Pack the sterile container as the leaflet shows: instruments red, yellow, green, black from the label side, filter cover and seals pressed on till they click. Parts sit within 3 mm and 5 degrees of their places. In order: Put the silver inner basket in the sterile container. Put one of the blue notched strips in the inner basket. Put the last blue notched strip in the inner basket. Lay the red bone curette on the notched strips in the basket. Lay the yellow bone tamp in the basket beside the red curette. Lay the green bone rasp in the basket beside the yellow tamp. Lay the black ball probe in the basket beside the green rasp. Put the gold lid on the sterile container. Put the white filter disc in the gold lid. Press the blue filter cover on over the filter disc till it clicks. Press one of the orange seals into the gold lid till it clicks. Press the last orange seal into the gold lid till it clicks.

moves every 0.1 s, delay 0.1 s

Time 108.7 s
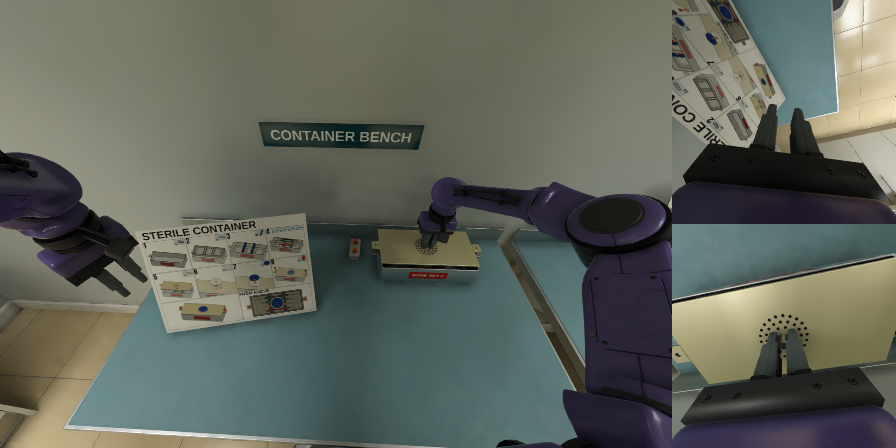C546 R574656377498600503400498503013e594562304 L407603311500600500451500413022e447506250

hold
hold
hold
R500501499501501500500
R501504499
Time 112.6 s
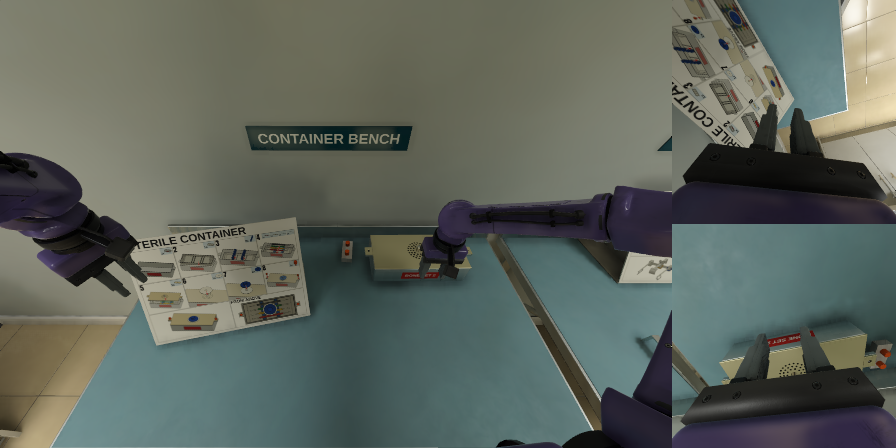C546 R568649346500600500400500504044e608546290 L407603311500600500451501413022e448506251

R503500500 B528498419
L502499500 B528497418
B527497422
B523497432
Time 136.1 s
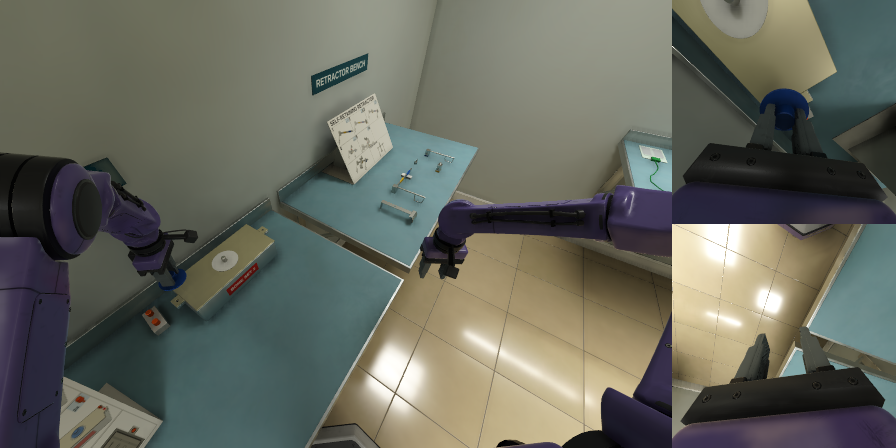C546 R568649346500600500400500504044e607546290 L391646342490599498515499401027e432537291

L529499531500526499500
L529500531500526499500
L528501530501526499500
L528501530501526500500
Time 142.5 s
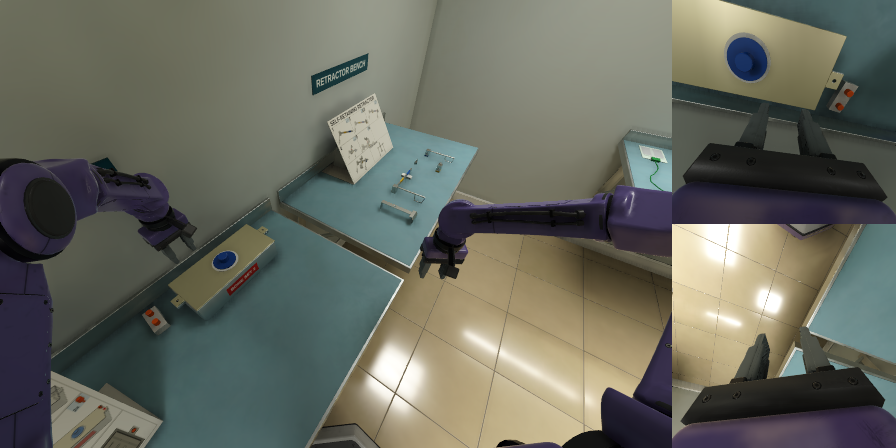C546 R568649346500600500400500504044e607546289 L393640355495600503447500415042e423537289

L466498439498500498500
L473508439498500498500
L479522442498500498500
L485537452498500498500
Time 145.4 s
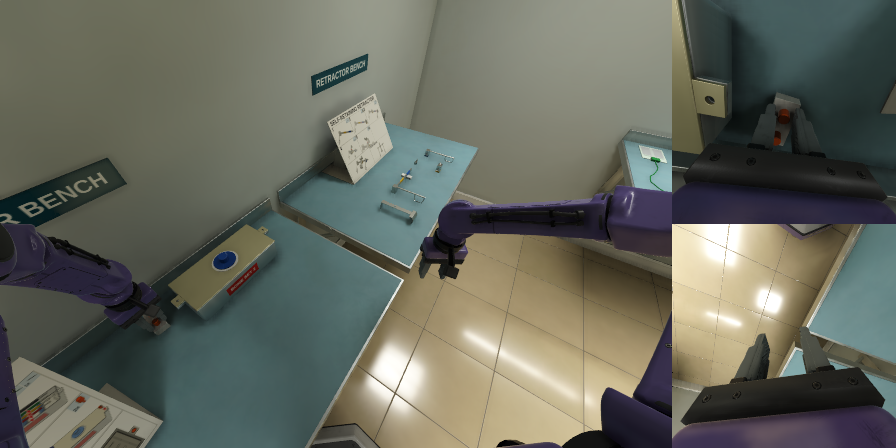C546 R568650346500600500400500504044e607546290 L376673322500600500447500415015e404547286

hold
L500498500
L500488500
L501475500
L503459502
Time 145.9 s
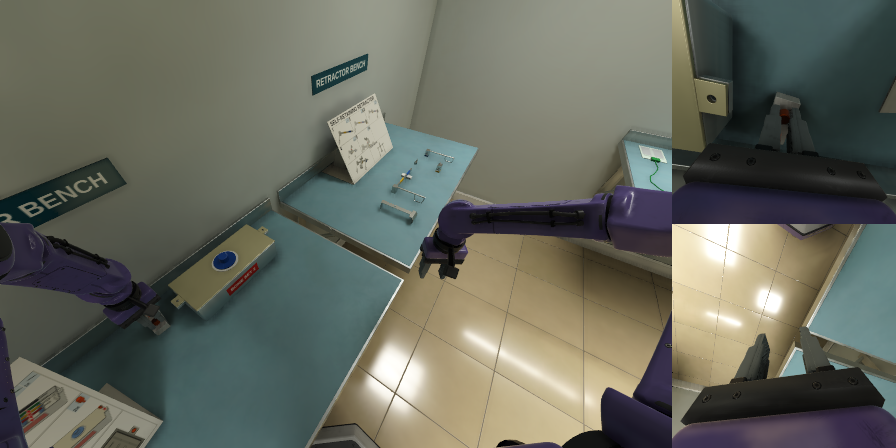C546 R568650346500600500400500504044e607546289 L376672322500600500447500415014e404547286

L507449504
L515448510
L525454516
L533469521
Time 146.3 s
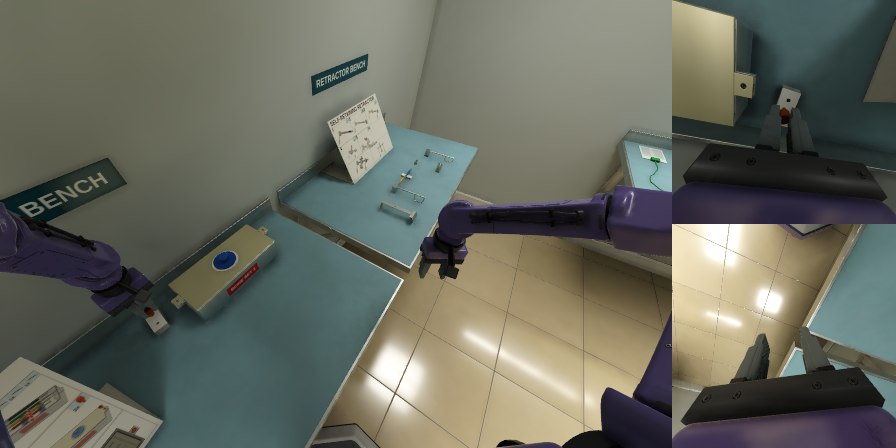C546 R568650346500600500400500504044e607546290 L379657324500600501447501415014e408537282

L536483525
L531499521
L522509516500500500500
L512511508
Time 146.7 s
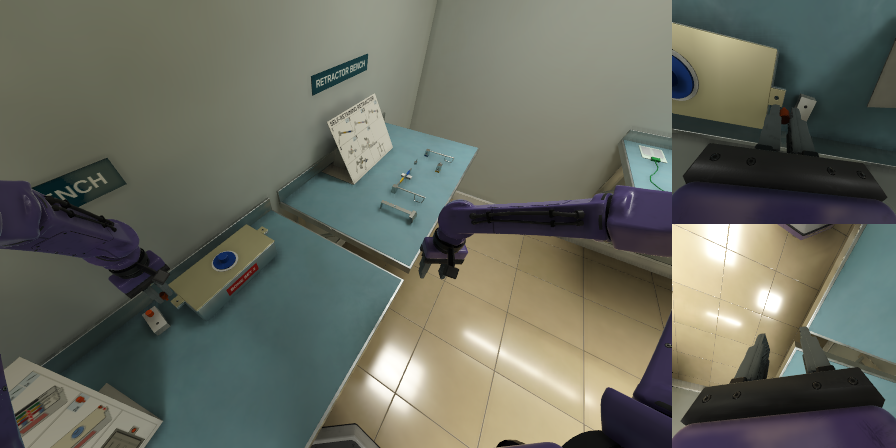C546 R568650346500600500400500504044e607546290 L389651331500600500447500415014e416532283

hold
L502503501
hold
hold
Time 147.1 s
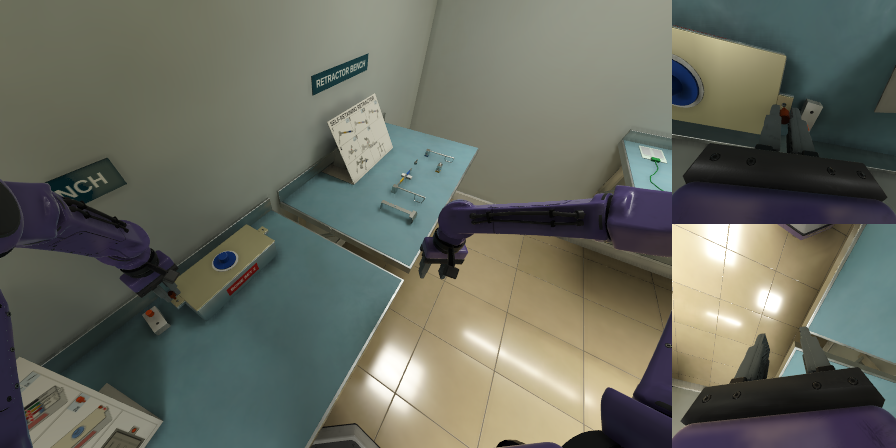C546 R568650346500600500400500504044e607546290 L391654333500600500447500415014e418534285

hold
L500504500499500499500
L500508499498500498500
L500511499
L500511500
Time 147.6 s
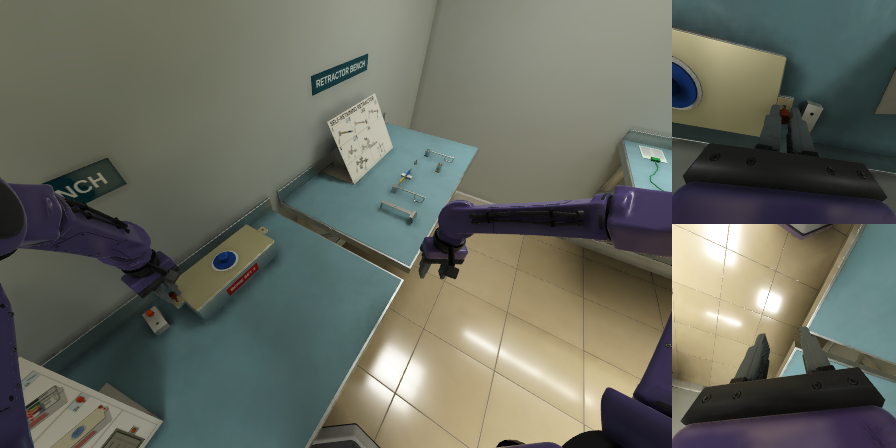C546 R568650346500600500400500504044e607546290 L392655332501600499447500415014e417535286

L500509500
hold
hold
hold
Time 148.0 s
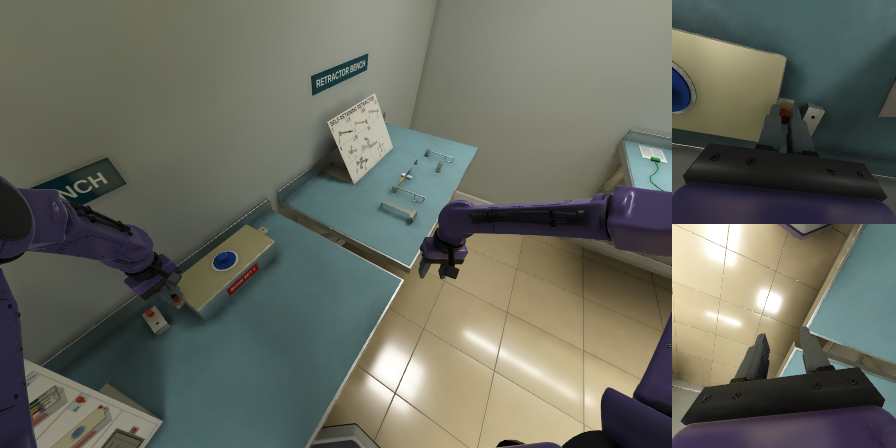C546 R568650346500600500400500504044e607546290 L392658332502600498447500415014e416537287

hold
L500504500
L500508500
L500512500
L500513500
L500513501
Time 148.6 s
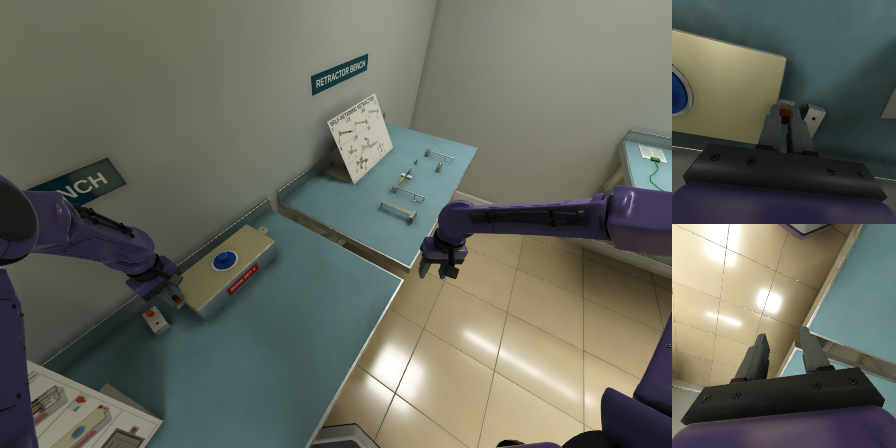C546 R568650346500600500400500504044e607546290 L392660332502600498447499415014e416539288

L500516501
L500517500
hold
hold
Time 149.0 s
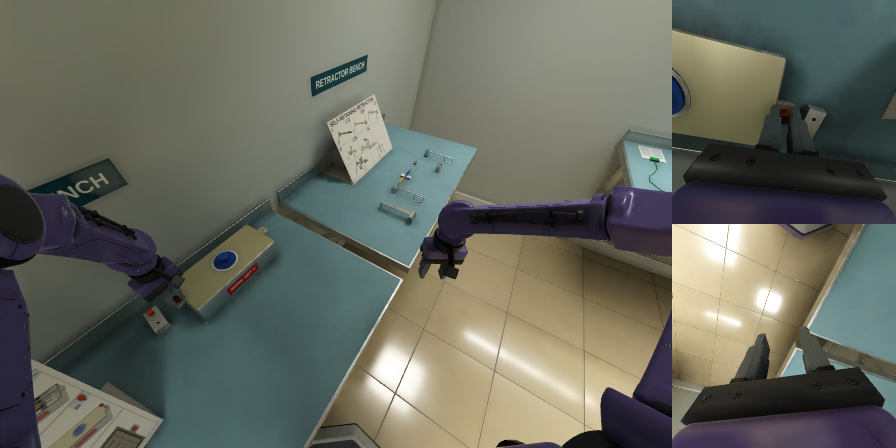C546 R567650347500600501400500504044e606546291 L391661334501600499447500415015e415540290

hold
hold
L500507500
L500501500
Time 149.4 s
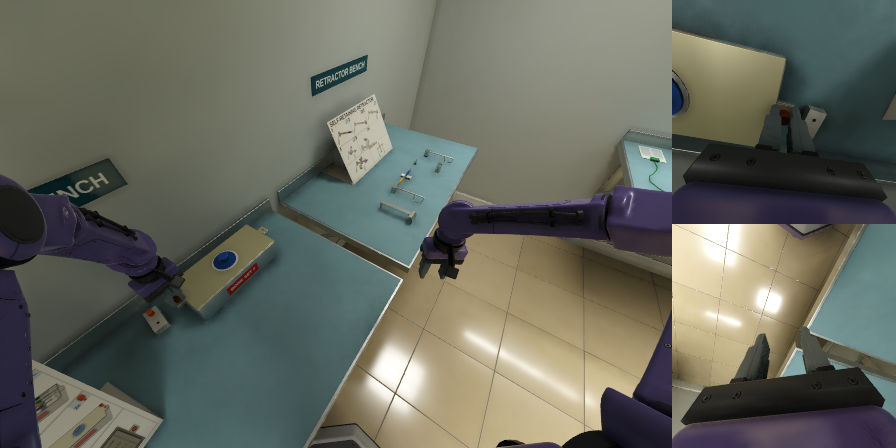C546 R567650347500600501400500504044e606546291 L391661334501600499447500415014e415540290

L500499500
L500498500
L500497500
hold
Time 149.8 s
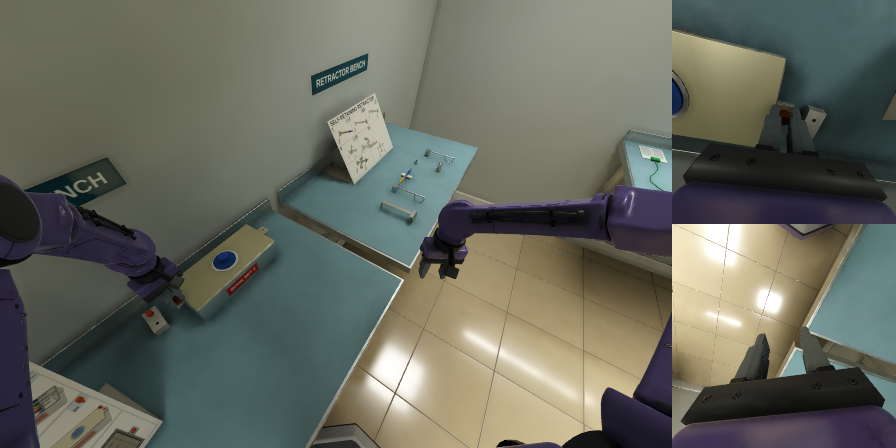C546 R568649346500600500400500504044e607546289 L392661332502600499447500415014e416539288

hold
hold
R493500489 L500497500500500499515
R484500478 L501495500
R474500466 L504485496
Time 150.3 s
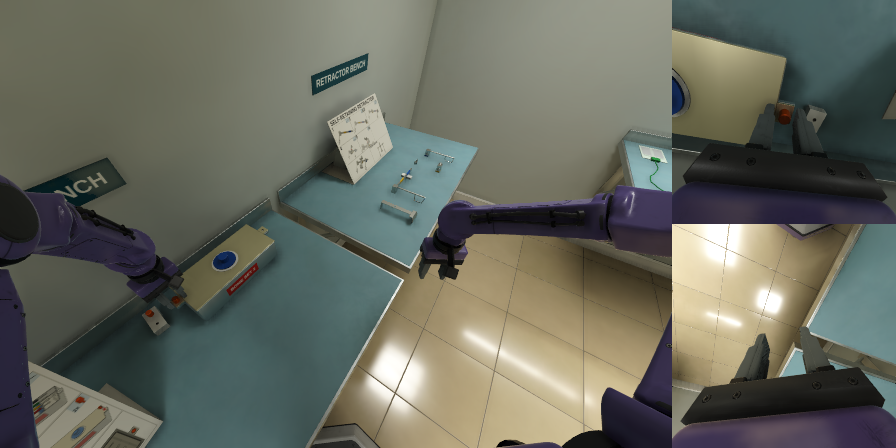C546 R567650345500600500400500504044e607546289 L392660332502600499447500415029e416539288

R468500459e493486497 L507475492500500500500
R469500460 L515463484
R474500466 L524456476
R484500478 L533454467500500501500
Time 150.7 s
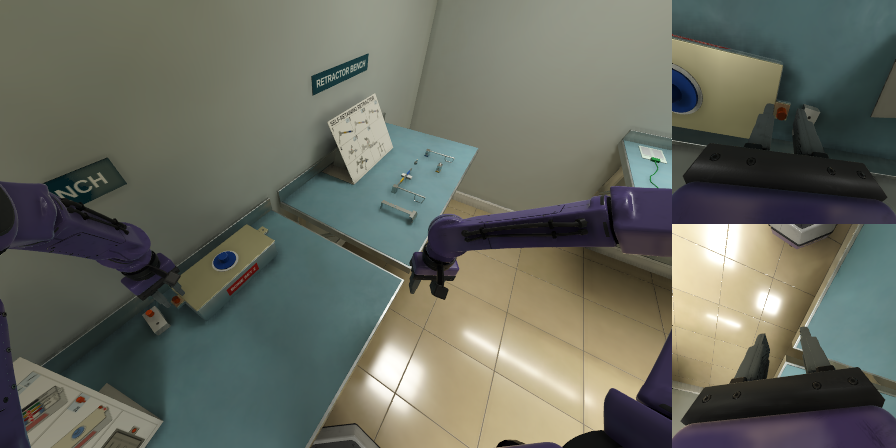C546 R558650333500600500400500504044e606542288 L395652330502600499447500415029e418533285

R492501488 L538457461
L541461458500500501500
L543465456500500501500
L544469455500500501500
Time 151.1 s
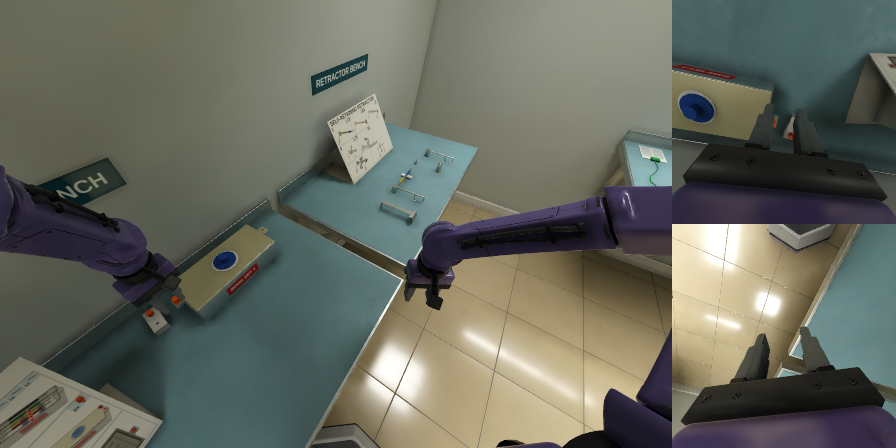C546 R554650329500600500400500504044e603540289 L406638318501600500447500415029e427519274

L543472456
L537476461
L530481469500500500500
L519488480
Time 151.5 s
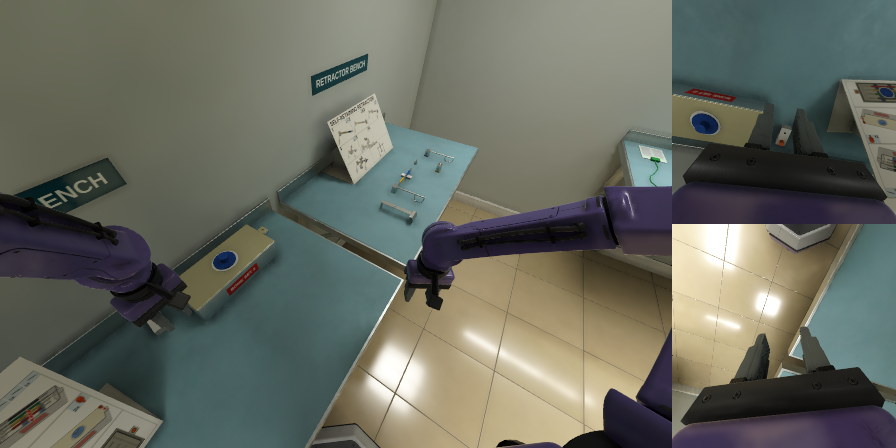C546 R554650329500600500400500504044e603540289 L419629305500600500447500415029e438509259

hold
hold
hold
hold
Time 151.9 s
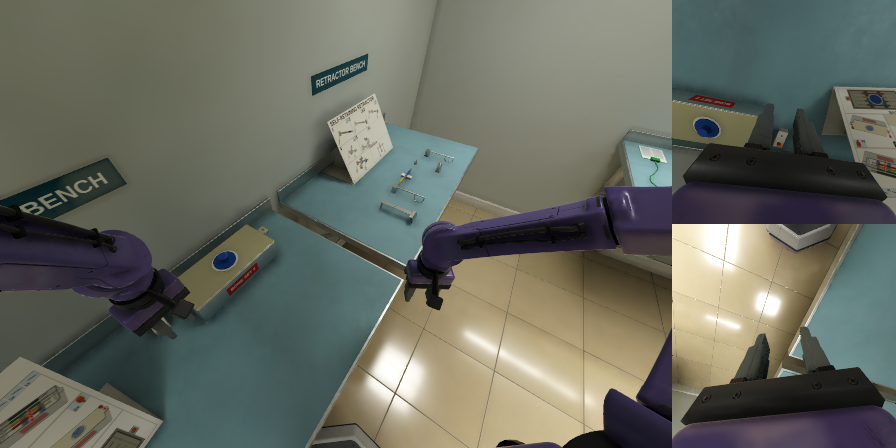C546 R554650329500600500400500504044e603540289 L422627302500600501447500415029e442507253

hold
hold
B501500505
B502500513
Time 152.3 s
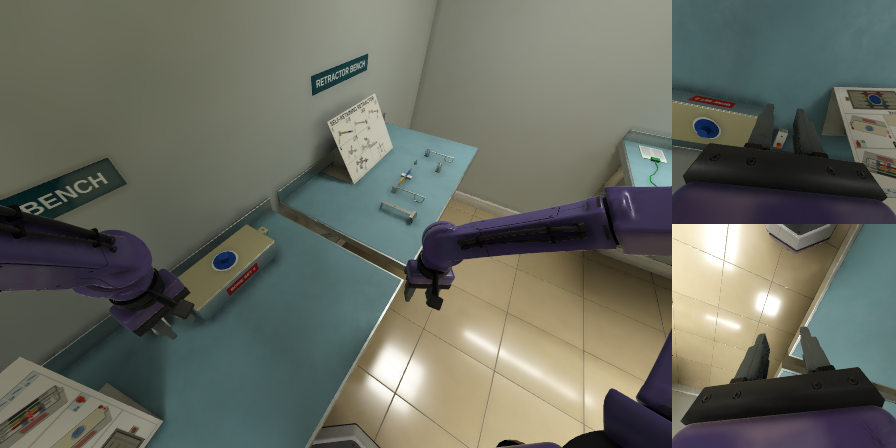C546 R554650329500600500400500504044e603540289 L422627302500600500447500415029e442507253

B503500524
L499500500 B504500533
R498499500 B505500542
L499500499 B507500551
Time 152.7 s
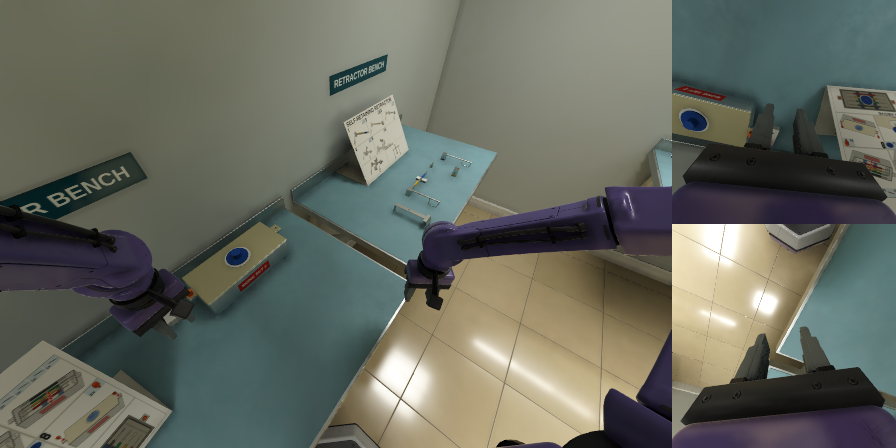C546 R554650329500600500400500504044e604540287 L422627302500600500447500415029e442507253

L499500499 B508500559
B509501565
R499500501 B509501571
B510501576
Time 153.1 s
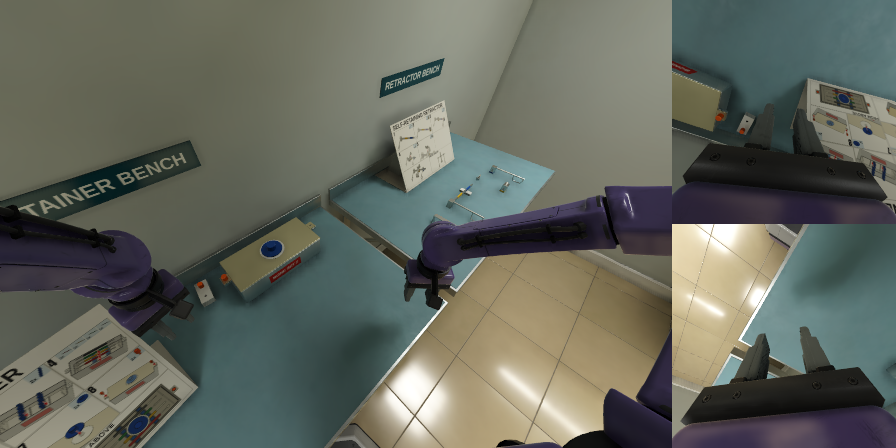C546 R554650329500600500400500504044e605540285 L422627301500600500447500415029e442507253

R499500500 L499500499 B510501579
B511501582
B511501584
B511501585
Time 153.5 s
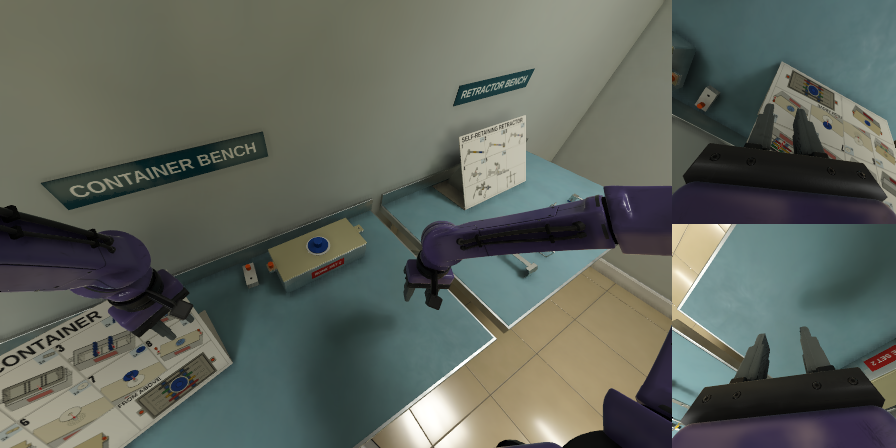C546 R554650329500600500400500504044e605540285 L422627301500600500447500415029e443507254

B511501584
B511501582
B510501579
B510501575
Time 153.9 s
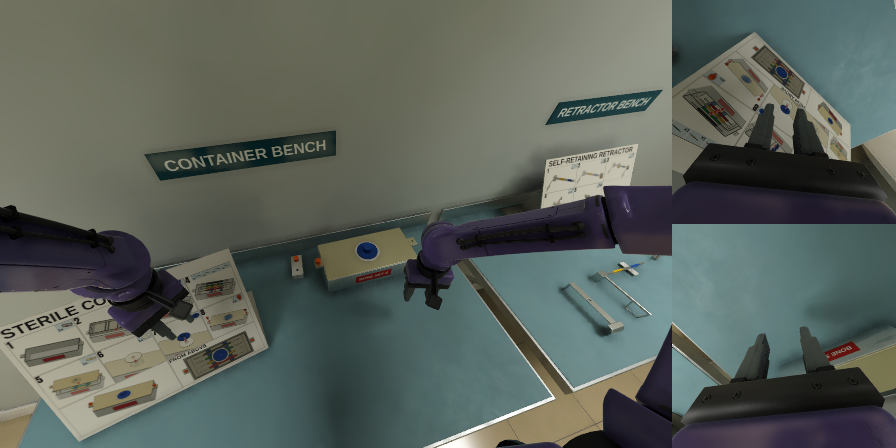C546 R554650329500600500400500504044e605540285 L422627301500600500447500415029e443507253

B509501570
B509501564
B507501557
B506501549
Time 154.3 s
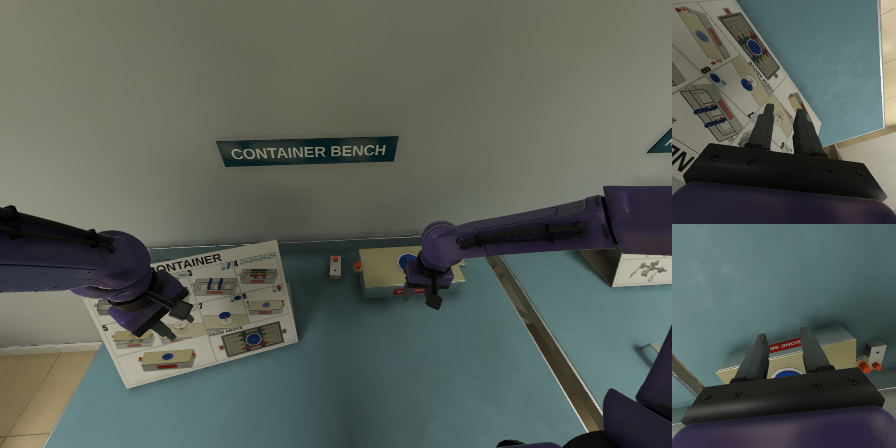C546 R554650329500600500400500504044e605540286 L422627301500600500447500415029e442507253

L501500500 B505501541
B504501532
R501500499 B503500522
B502500512
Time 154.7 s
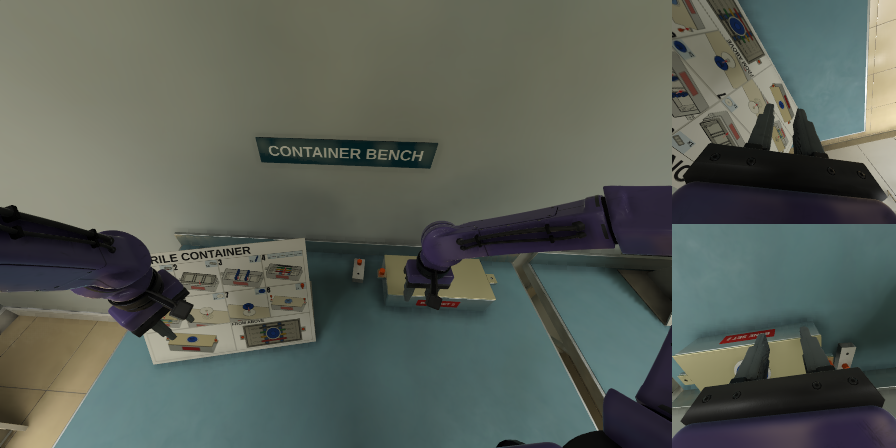C546 R554650329500600500400500504044e604540288 L422627301500600500447500415029e442507253

R502500499
L501500500
hold
hold
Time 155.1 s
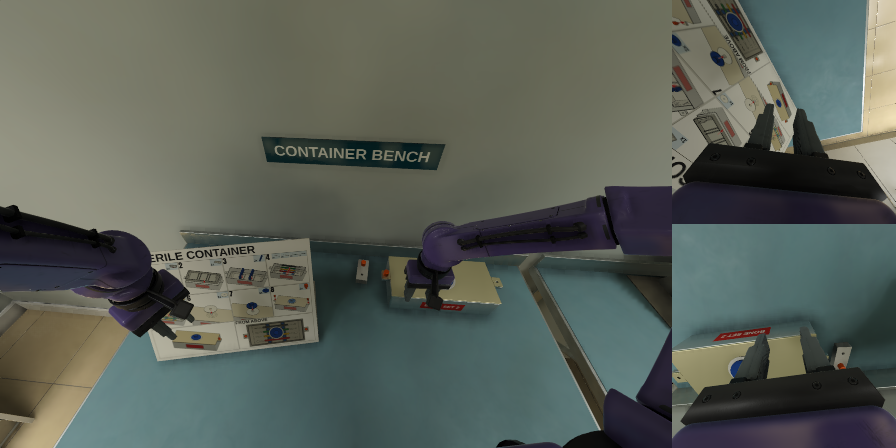C546 R554650329500600500400500504044e603540289 L422627301500600500447500415029e442507253

hold
hold
R492500511500500500484
R483500523
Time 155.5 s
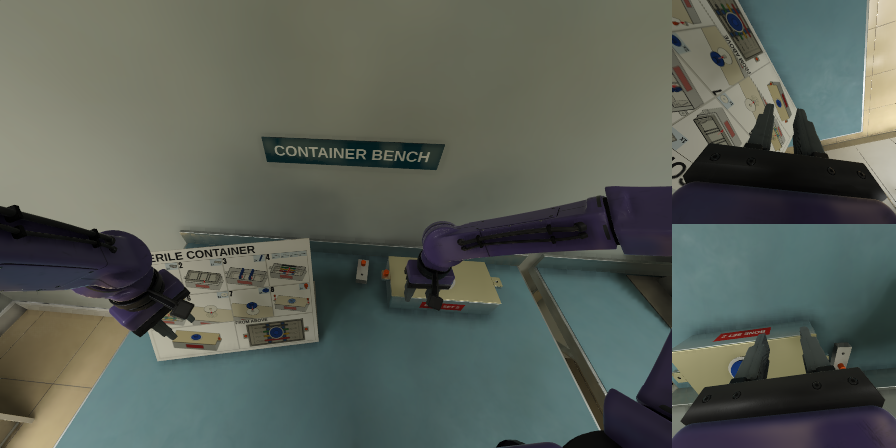C546 R554650329500600500400500504044e603540288 L422627301500600500447500415029e442507253

R473500537
R465500546e466513530
R460501552e462518532
R458502555e459522532
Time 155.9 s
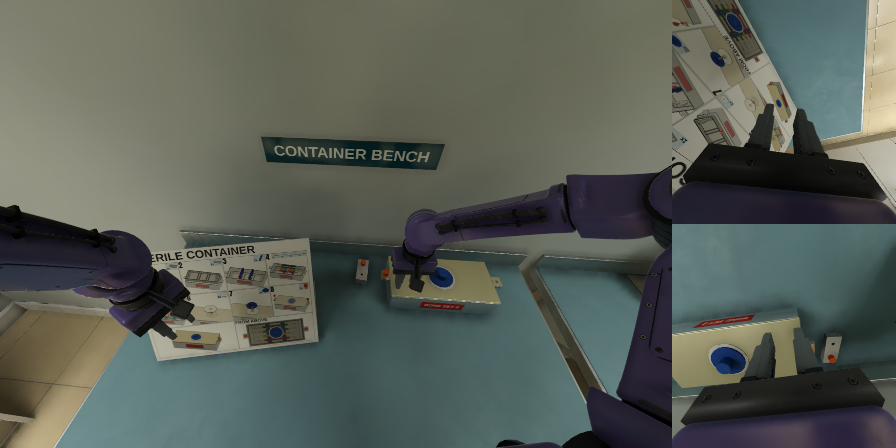C546 R546650340500600500400500504028e596541295 L422627301500600500447500415029e442507253

R457504555e456526531
R458508555e454530529
R459515553e453536526
R463522548e455541523
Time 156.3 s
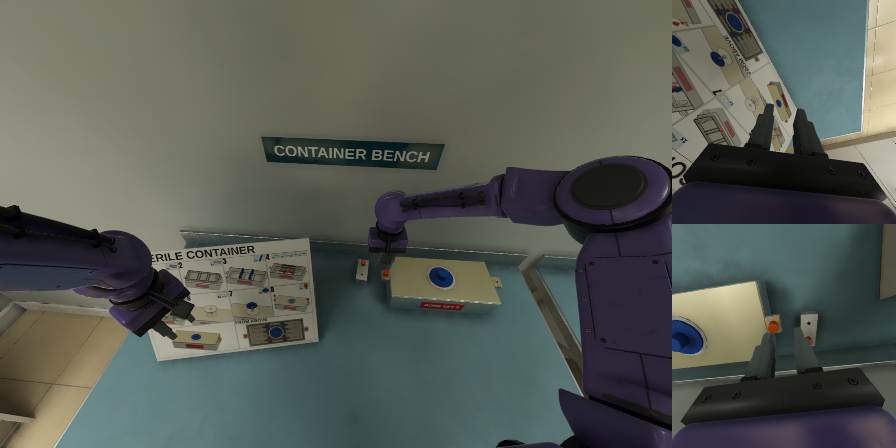C546 R533651358500600499400500504028e582549305 L422627301500600500447500415029e442507253

R472528537
R482529524
R491522513
R497513505
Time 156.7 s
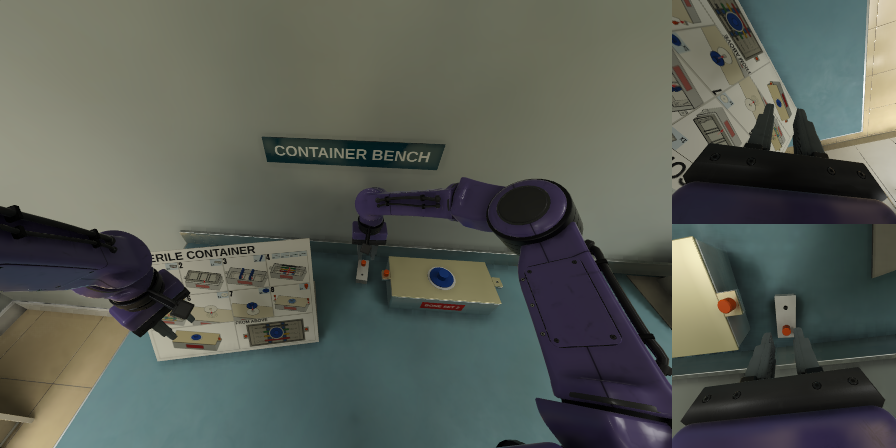C546 R525660369500600499400500504028e570561311 L422628301500600500447500415029e442507252

hold
hold
hold
hold
R501503502
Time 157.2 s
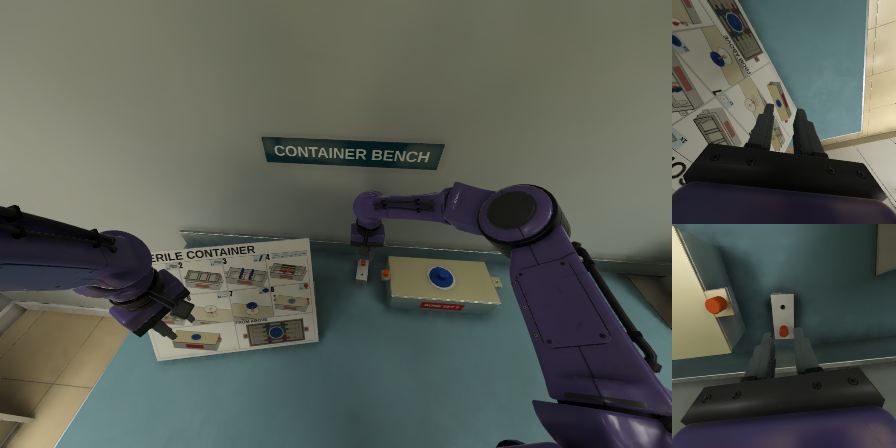C546 R524662370500600500400500504028e568564312 L422627301500600500447500415029e442507253

R501506502
R501511503
R501514504
R501513505
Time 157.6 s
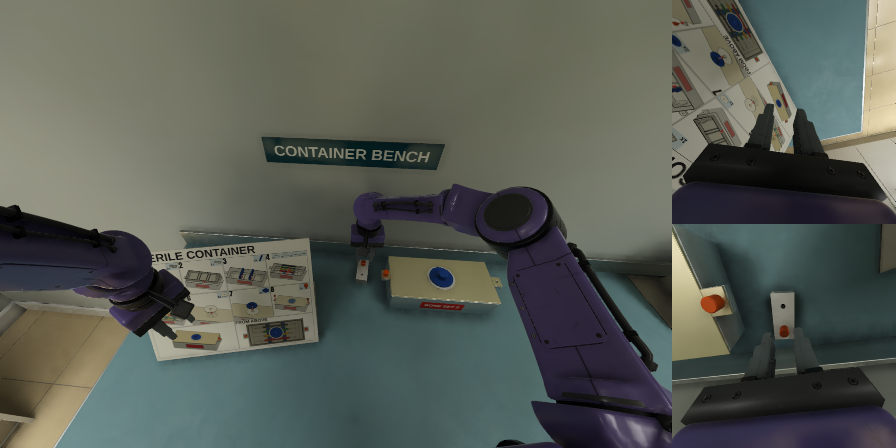C546 R524664370500600500400500504028e567565312 L422627301500600500447500415029e442507253

R501511505
R500511503
R500514501
R500517501
